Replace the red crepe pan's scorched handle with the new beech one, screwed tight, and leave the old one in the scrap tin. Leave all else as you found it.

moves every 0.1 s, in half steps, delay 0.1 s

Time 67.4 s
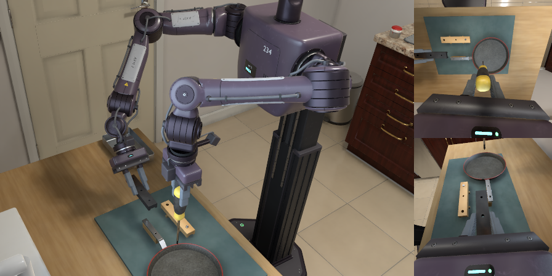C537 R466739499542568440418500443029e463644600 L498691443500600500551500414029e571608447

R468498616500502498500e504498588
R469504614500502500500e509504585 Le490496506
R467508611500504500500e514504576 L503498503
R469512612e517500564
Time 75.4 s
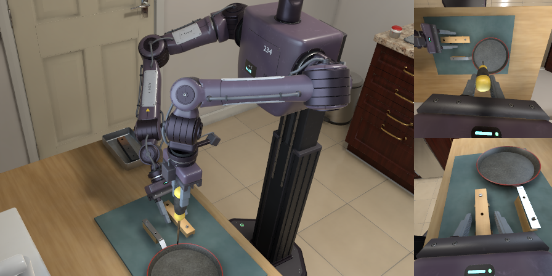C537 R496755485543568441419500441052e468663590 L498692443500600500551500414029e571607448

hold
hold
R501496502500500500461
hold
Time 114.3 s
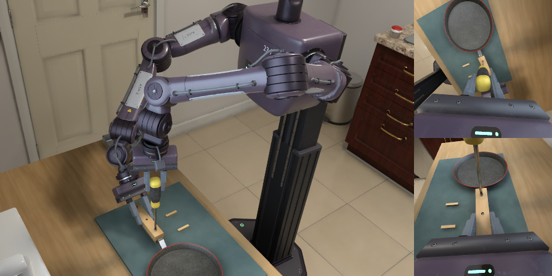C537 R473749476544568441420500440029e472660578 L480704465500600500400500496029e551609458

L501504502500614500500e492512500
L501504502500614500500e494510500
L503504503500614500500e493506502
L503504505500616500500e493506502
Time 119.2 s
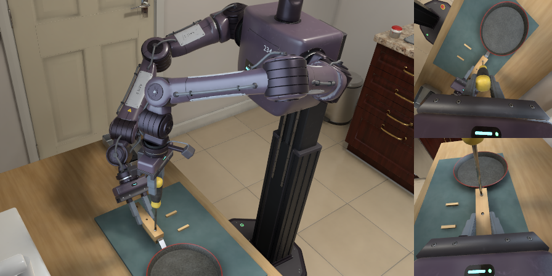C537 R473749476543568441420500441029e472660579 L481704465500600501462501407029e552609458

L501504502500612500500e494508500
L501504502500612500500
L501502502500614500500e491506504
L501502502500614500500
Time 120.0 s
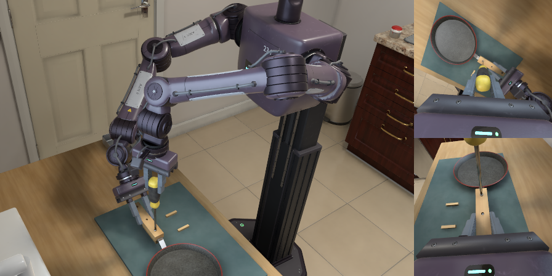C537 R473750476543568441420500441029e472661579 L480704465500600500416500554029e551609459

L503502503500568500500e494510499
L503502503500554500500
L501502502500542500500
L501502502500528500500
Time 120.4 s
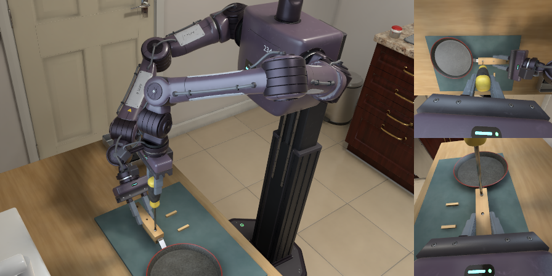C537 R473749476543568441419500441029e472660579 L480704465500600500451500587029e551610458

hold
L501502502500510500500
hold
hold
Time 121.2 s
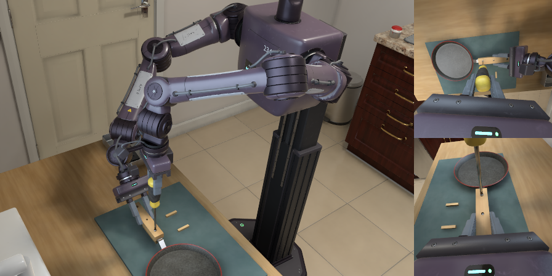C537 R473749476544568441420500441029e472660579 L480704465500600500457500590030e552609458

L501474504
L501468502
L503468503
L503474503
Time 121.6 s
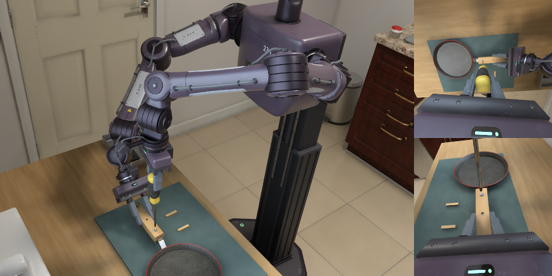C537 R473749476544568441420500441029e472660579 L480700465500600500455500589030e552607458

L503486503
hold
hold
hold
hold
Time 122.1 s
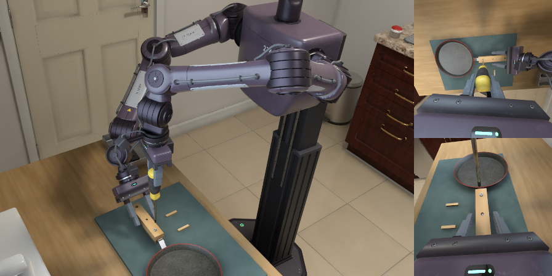C537 R473749476544568441420500441045e472660579 L480697465500600500455500589030e553606459

hold
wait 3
R498488510 L504496499502500500500
R493474519 L511494499505498503500
R486450530 L518490494509496506500
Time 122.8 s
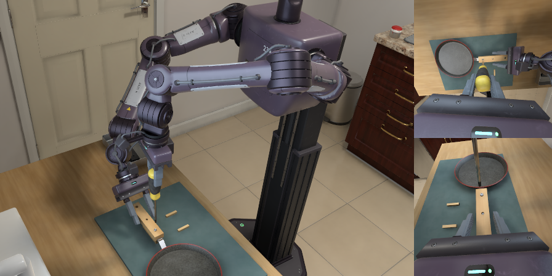C537 R472748477544568441420500441045e471660579 L480697465499600501455499589030e553606458

R486428538500500500504 L525488492514496510500
R489410543 L529488491516496510500
R497402543 L531490491518496511500
R511406536498498500500 L527498501520494511500
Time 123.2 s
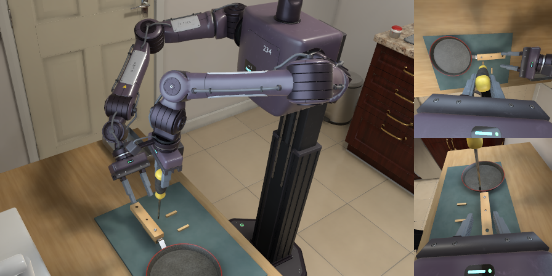C537 R469731485543568441419500441045e465650591 L486695463492599512452486587030e564607451

R528416526499498498500 L524506512522494512500
R546432514497500495500 L524518527523494514500
R561444503 L521528538523492514500
R568454499497500497500 L520532544525492515500
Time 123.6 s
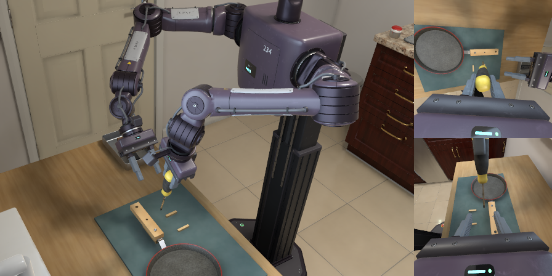C537 R476714489544567440419500441049e462641602 L491697466481594527451467580030e577614443

R565458498497500497500e500486506 L519534548525492515500
R548468500497500497500 L519534548523492516500e543546484
R531478502 L518534544521494514500e536538489
L512524534518496511500e524528494
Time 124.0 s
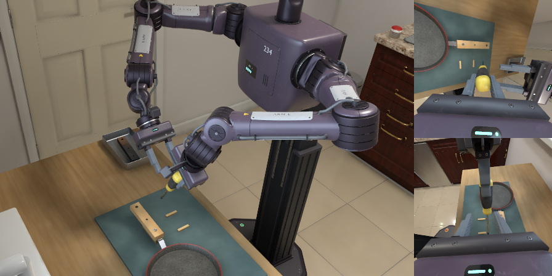C537 R489706488545565438419500441049e462638605 L495705476469585542451447570030e588624438

R503498503 L507516522511498507500
L503506511
L502500507
hold
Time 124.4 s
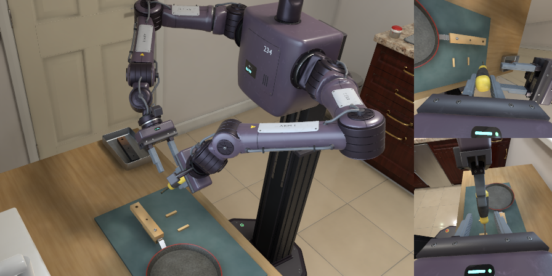C537 R489706488545564438419501441049e462637605 L496709480465581548452441565030e593629437

hold
hold
R504502499
R508508494
R512516486
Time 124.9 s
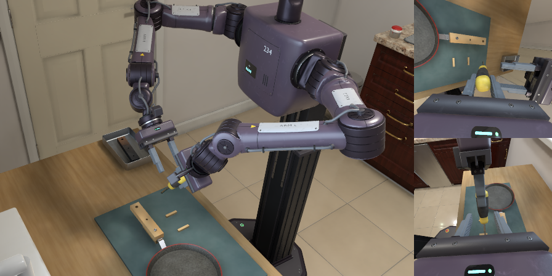C537 R490706488545564438419501441049e462638605 L496709480465581548452441565030e593629437

R516522479
R519524476
R518524478
R514518485
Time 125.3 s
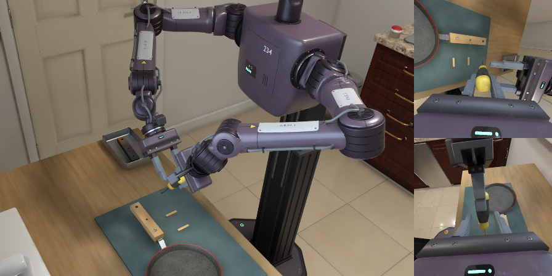C537 R493711483546564439419501441049e463641599 L496709480465581548452441565030e593629437

R510510492498500500460
R504502499498500500460
R501500502500500500460
hold
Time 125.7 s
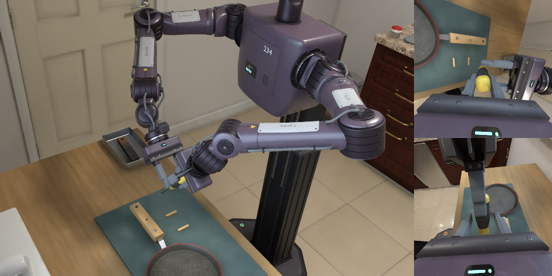C537 R495714480546564438419501441049e463643596 L496709480465581548452441565030e593629437

R501498502
R501498502500500502464
hold
hold
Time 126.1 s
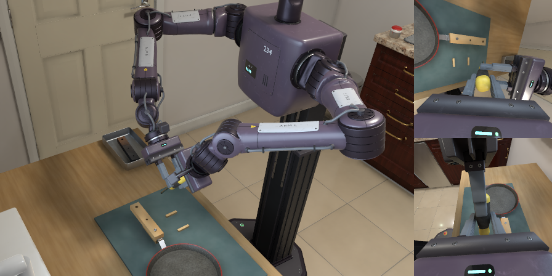C537 R495714480546564438419500441033e463643596 L496709480465581547452441565030e593629437

hold
hold
L501498504500500500520
hold
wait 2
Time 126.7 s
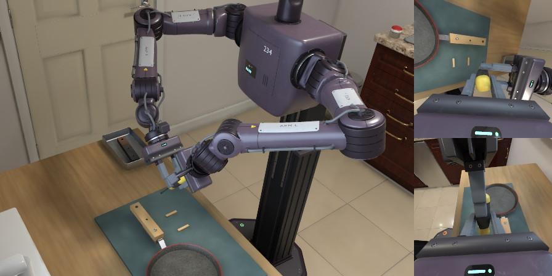C537 R495714480546564438420500441033e463642596 L496709480465581547452441565032e593629437

hold
hold
L504494499
L508486494
L514472485
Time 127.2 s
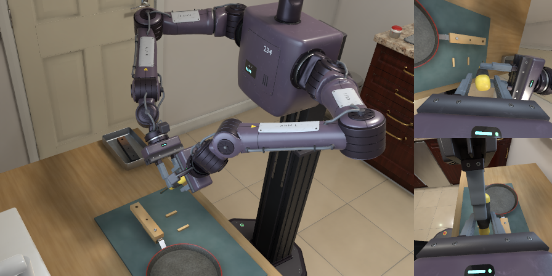C537 R495714480545564438419500441033e463643596 L496708480465581547452441565050e593629437

L521456474
R501498504502504499500 L533448461
R500502506504510499500 L542450449
R501506511511518499500 L548454440
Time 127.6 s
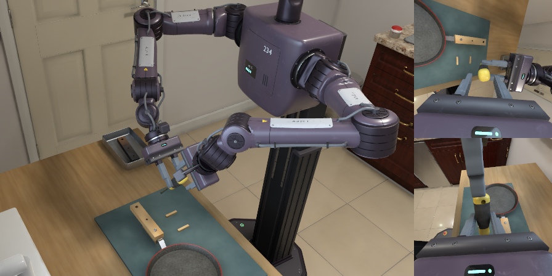C537 R495714480545565438419501442033e463643596 L501700473465581547452441565050e601628438

R501510513519530497500 L552456433
R500514516526542494500 L553460431
R501520521531550493500 L552464435500500498500e525496506
R500520523534554494500 L543470447e515492504
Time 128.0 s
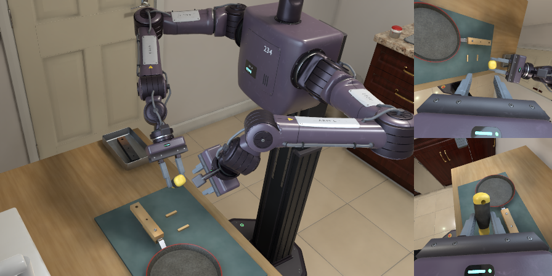C537 R495716483533572439408510462033e463643597 L512690458464580547453441565050e612629439

R500520525534554494500 L530480464
R500520525534554494500 L517490482
R501520527534554494500
R501520527534556494500
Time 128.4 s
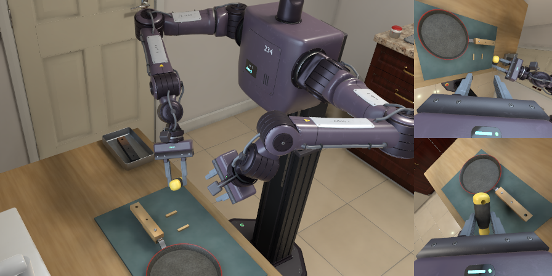C537 R495721487514586450402519506033e464642591 L519686449465580548452441565050e616629440

R503518528534556494500 L501498504
R507518529533556494500
R507520529531556493500
R506520526527558492500
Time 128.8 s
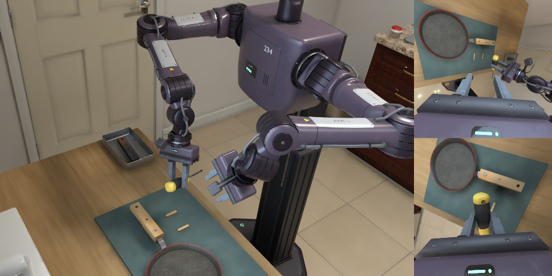C537 R495726493501596471416516551033e468642580 L519686449465581548452441565050e615628440

R506520524518560492500e517506467
R507520522512560493500e512496476
R505520520508562494500e508502485
R505520520505564495500e507504489 Le494496499
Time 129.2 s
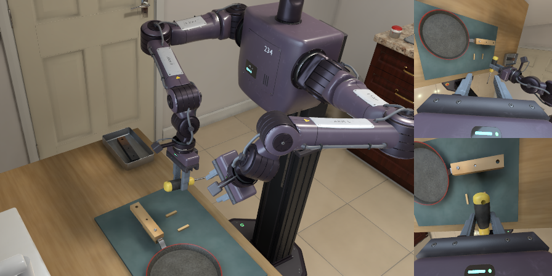C537 R497731497498599486443510582033e471643573 L519686449465581548452441565050e615629440

R507522520503564495500e507506489
R507522520503564497500e506512491
R507524520503564495500e504504493
R505522520503564495500e503506495
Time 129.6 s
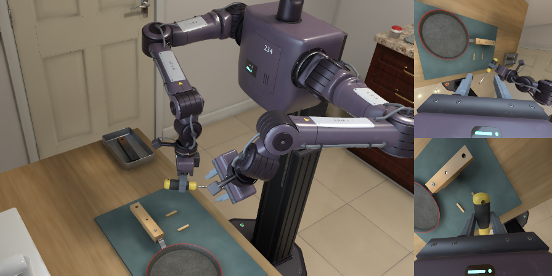C537 R498736501496600491489508599033e472645571 L519685449465581548452441565050e615628440

R507520520503564495500e505520495
R508520518503566495500e506512493
R507522520503566495500e503510497
R508520518503560495500e502520500
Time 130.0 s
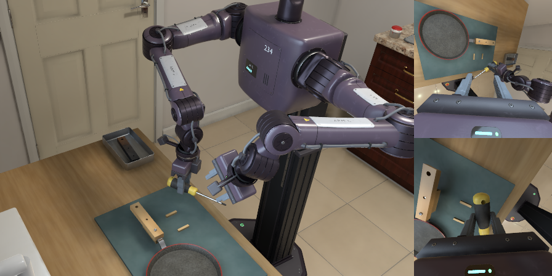C537 R499742505497600497545504589033e473647571 L518686449465581548452441565050e615628440

R508518517503552497500e501524504
R505514514503542497500e501516502
R503508511500528498500e502508499
R500502506500514500500e500496500
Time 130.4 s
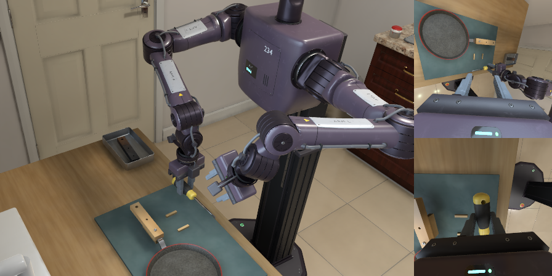C537 R500746508499600500576500564033e473651571 L519686449465581548452441565050e615629440

R501500504
hold
hold
hold
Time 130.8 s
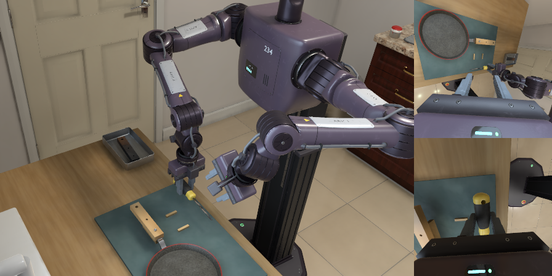C537 R500747509499600500580500560033e473650571 L519686449465581548452441565050e615628440

hold
hold
hold
R500498502
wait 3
R501508504
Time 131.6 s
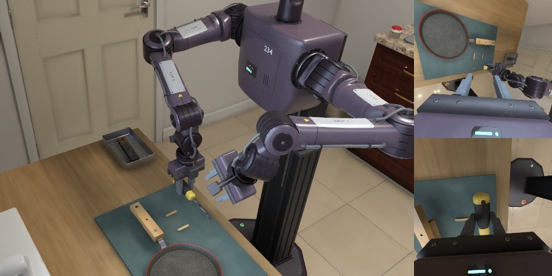C537 R500747509499600500580500560033e473650571 L519686449465581548452441565050e615628440

R501518504
R501528502
R500536502
R501534502
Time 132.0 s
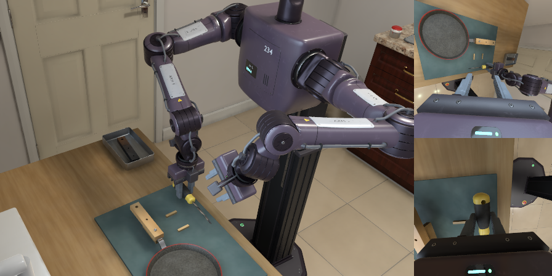C537 R500752509500600500580500560033e474653571 L519686449465581548452441565050e615628440

R501526502
R501516504
R500508502498502500519
R500504502
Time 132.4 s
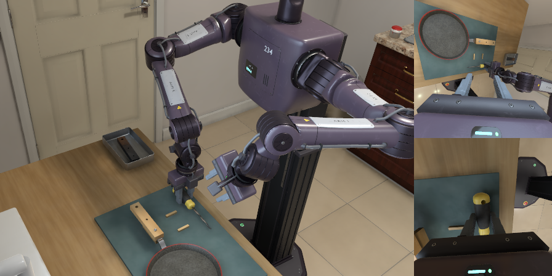C537 R500757509500600500580500560033e475656570 L519686449465581548452441565050e615628440

hold
R500504502500500500500
hold
R501498502
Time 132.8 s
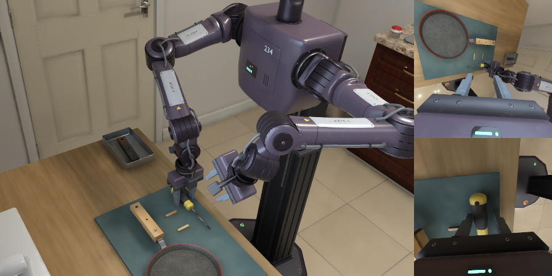C537 R500758509500600500581500559052e475657571 L519686449465581548452441565050e615628440

hold
hold
hold
hold
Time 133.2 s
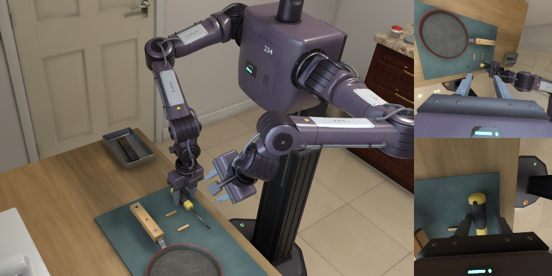C537 R500758509500600500581500559052e475657571 L519686449465581548452441565050e615628440

hold
R501486502
R501470504
R500444506498500500500
R501424513495500497500
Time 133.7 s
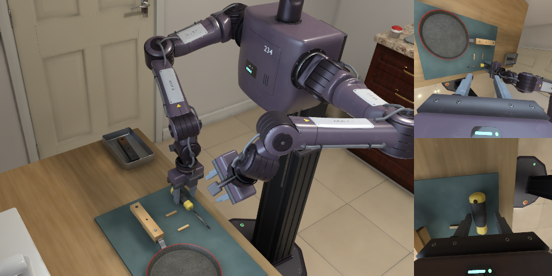C537 R500755509500600500581500559052e474655571 L519686449465581548452441565050e615628440

R501412527488500491500e465460557
R500406539481500485500e456458592
R499404545476500481500
R500410548476500481500
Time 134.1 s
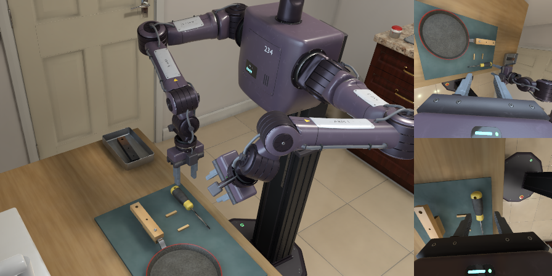C537 R500736514506599491581500559052e466646585 L519686449465581548452441565050e615629440

R501432537481500485500
R502458523490500491500
R502478509495500495500
hold
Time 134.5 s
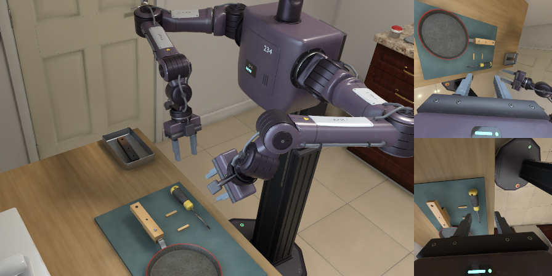C537 R500721522516596477581501559052e462643605 L518685449465581548452441565050e615629440

hold
hold
hold
hold
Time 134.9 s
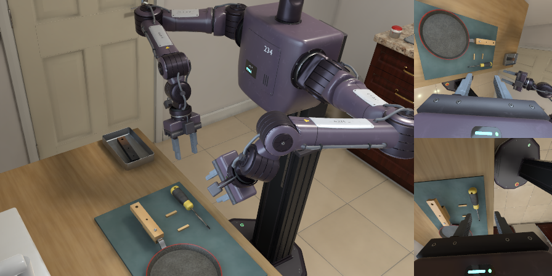C537 R500720521517596476581500559052e462643606 L519686449465581548452441565050e615629440

R503500505
hold
hold
hold
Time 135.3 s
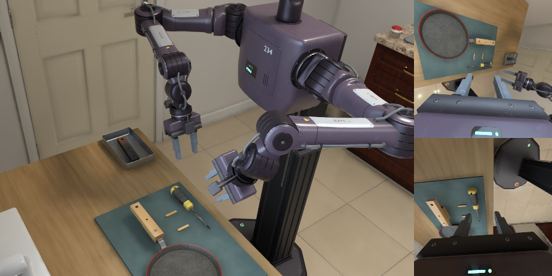C537 R500720522517596476581500559052e462643606 L519686449465581548452441565050e615629440

hold
hold
hold
hold
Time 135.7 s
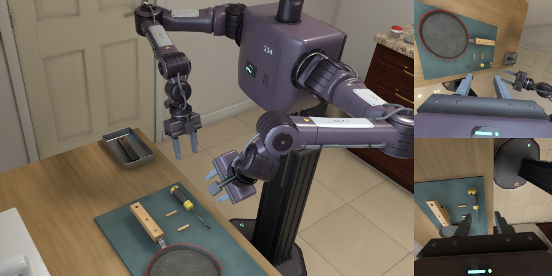C537 R500720522517596476581500559052e462643606 L519686449465581548452441565050e615629440

hold
hold
hold
hold
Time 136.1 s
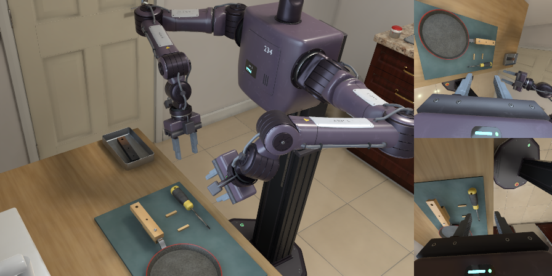C537 R500720522517596476581500559052e462643606 L519686449465581548452441565050e615629440

done
